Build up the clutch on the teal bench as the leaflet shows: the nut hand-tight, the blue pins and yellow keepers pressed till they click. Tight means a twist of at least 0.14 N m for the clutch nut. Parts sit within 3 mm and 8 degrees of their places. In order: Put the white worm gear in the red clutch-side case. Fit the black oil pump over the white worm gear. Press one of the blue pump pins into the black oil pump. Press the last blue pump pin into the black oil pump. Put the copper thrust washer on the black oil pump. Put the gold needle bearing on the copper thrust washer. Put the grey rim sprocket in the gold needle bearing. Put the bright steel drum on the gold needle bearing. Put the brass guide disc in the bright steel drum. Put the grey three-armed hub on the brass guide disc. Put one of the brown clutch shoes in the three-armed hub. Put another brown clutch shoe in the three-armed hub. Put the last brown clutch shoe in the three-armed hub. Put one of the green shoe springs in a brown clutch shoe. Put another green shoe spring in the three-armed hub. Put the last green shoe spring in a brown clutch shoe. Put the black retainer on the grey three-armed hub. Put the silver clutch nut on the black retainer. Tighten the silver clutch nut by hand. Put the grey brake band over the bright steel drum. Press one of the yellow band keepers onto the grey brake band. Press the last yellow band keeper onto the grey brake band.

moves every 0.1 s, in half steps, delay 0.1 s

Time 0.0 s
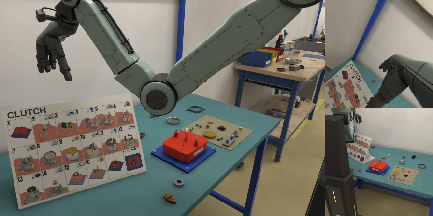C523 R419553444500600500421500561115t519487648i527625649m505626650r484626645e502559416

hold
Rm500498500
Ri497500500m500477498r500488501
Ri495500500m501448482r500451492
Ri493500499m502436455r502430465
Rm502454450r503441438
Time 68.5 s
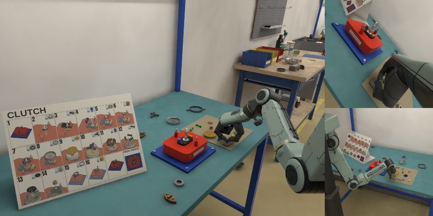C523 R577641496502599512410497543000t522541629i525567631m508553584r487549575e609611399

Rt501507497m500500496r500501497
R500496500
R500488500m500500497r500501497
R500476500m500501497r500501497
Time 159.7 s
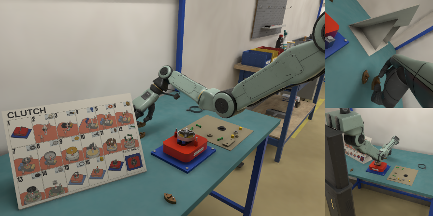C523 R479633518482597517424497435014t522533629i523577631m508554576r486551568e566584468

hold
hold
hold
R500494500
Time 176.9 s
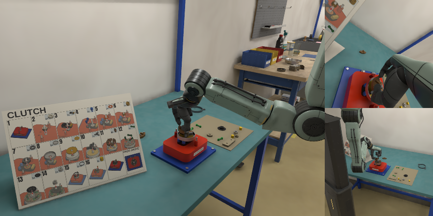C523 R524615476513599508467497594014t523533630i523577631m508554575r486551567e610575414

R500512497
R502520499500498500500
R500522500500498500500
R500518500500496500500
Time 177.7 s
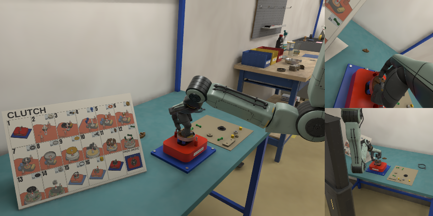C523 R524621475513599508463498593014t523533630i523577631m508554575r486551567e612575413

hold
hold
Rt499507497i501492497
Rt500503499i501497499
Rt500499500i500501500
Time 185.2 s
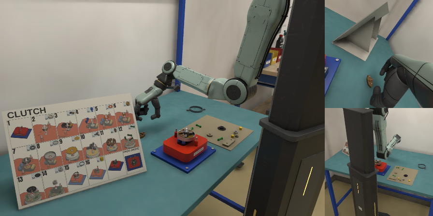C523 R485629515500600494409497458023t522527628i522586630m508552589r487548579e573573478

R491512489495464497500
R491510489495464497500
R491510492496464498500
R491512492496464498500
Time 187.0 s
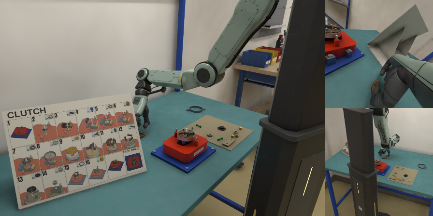C523 R481639509512599491455497411023t522527628i522586630m508552589r487548579e549564494

R497520505
R498520504
R498516501501500502500
R498510501
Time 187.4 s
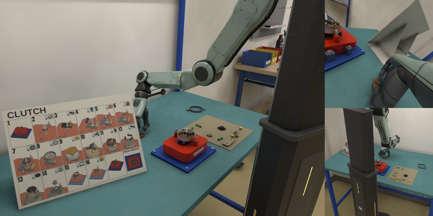C523 R480643510512599491455497411023t522527628i522586630m508552589r487548579e548563495

hold
hold
Rt500502500i500498500
Rt500505500i501495500
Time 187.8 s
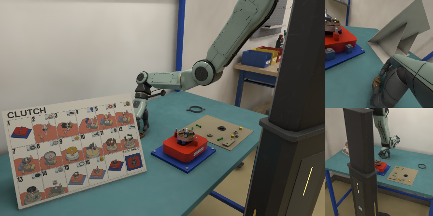C523 R480644510512599491455497411023t522527628i522586630m508552589r487548579e548563495

hold
Ri501495500
Rt500502500i500495500
Ri500495500
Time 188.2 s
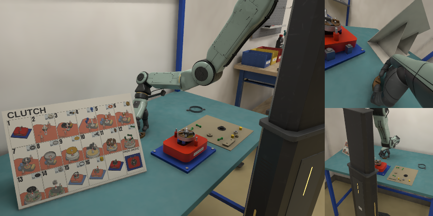C523 R480644510512599491455497411015t522532629i523579630m508552589r487548579e548563495

Rt500502500i501495500
Ri500499500
Rt500502499i500497499m500500499r500500499
Rt501506498i501494497m500500496r500500497
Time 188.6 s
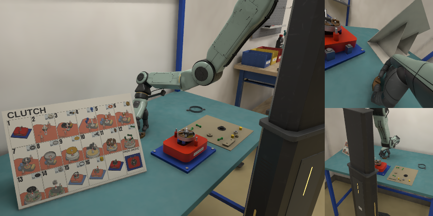C523 R480643510512599491455497411013t522533629i523577631m508552589r487548579e548563495

Rt501508496i502491495r500500496
Rm500500496
Rt501510496i502489495m500500496r500500497
Rm500500496r500500497
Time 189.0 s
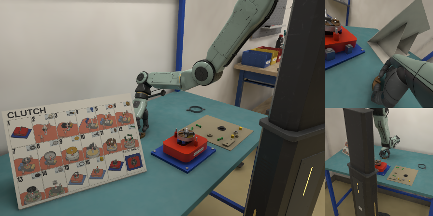C523 R480644510512599491455497411013t523533629i524577631m508552584r487548575e548563495

Rm500500496r500500497
Rt500510496m500500496r500501497
R502492499m500500496r500501497
R502484499
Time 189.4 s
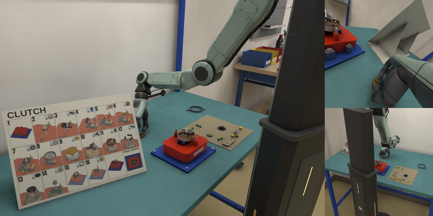C523 R480643510512599491455497411013t523533629i523577631m508552579r487549572e548563495

R500476500m500501498r500501497
R498468501500502500500
R501460504500508500500
R504458507499516498500m500501499r500502499
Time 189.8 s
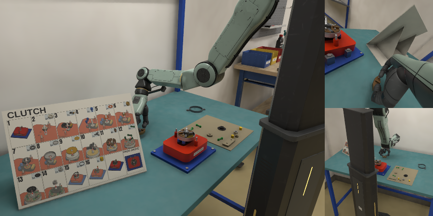C523 R480636511511599491453497412013t522533629i523577631m508553577r487550568e550564494

R505470512499526498500
R504482517500534500500
R506490516500538500500
R506490516500538500500
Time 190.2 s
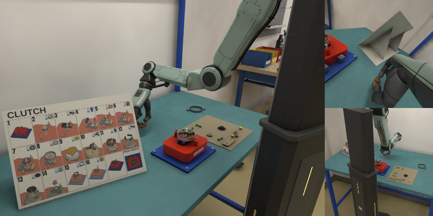C523 R481631514509599488433497426014t522533629i523577631m508554576r487552567e557568491

R506490516500536500500
R506490516500536500500
R506490516500536500500
R506490516501536502500
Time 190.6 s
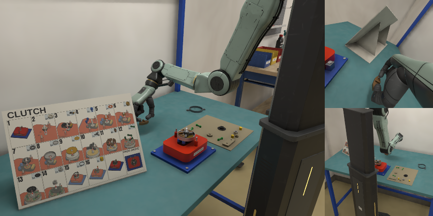C523 R482629517505599486415497448014t522533629i523577631m508554576r487552567e565570487

R506490516501538502500
R506490516500538500500
R506490516500536500500
R506490516500536500500
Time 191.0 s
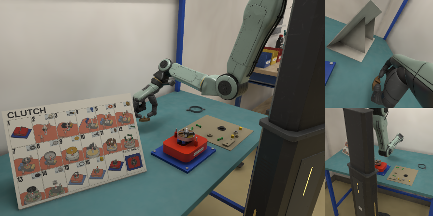C523 R483626521501599485403497475014t522533629i523577631m508554576r487552567e571573481

R506492516500536500500
R505490515501536502500
R506490513501536502500
R506490513500536500500
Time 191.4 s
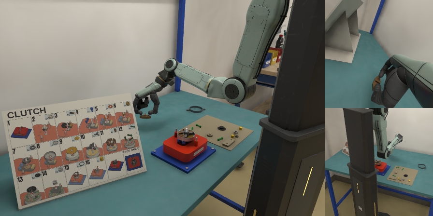C523 R484624524496599485400496503014t522533629i523577631m508554576r487552567e577574476

R506490516500538500500
R506490516502538499500
R506490516502536499500
R505490515500536500500
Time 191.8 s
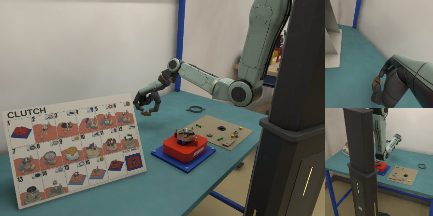C523 R485622528493599487405497531014t522533629i523577631m508554576r487552567e581575471

R505490515501536502500
R505490515503536500500
R505490515502536499500
R505490515500536500500
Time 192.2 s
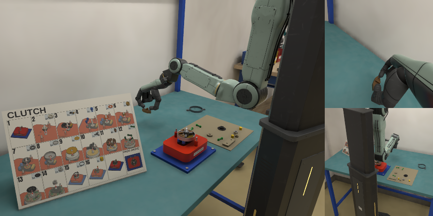C523 R486620532489599490418497557014t522533629i523577631m508554576r487552567e584575468

R506490516500538500500
R505490515500538500500
R505488515500536500500
R505488515502536499500
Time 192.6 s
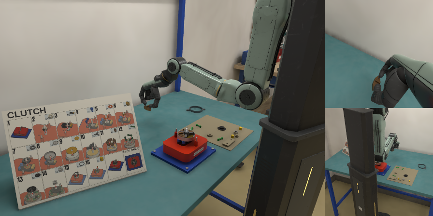C523 R487618535486599493438497578014t522533629i523577631m508554576r487552567e585575467

R505490515502538499500
R505490515500538500500
R505490515500536500500
R505490515500536500500
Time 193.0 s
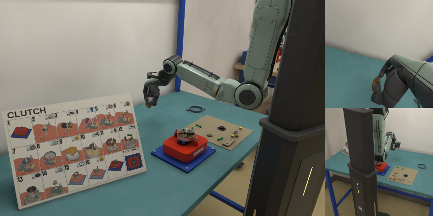C523 R488615539484599497463497593014t522533629i523577631m508554576r487552567e583575468

R505490515500536500500
R505490515502536499500
R503490516500536497500
R503490516499538498500
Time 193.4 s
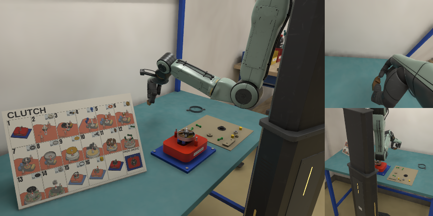C523 R489613542484599502490497599014t522533629i523577631m508554576r487552567e579575470

R503488516500538500500
R505490515500536500500
R503490513499536498500
R505490515499536498500
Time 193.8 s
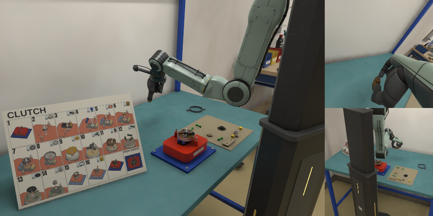C523 R490611546485599506516497599014t522533629i523577631m508554576r487552567e574574472

R503490516502536499500
R503490516502536499500
R502488514499536498500
R503488513499536498500
